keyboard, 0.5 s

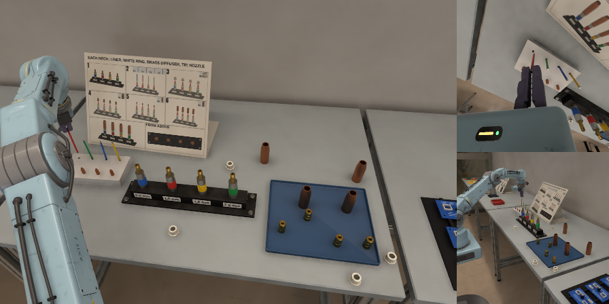R -483 563 692, -18 97 19, 81 4 58, 3. Base. Camera 717, -2 70 71, 100 3 0

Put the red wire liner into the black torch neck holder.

> d67 r86 s30 i1 e9 l1 x3
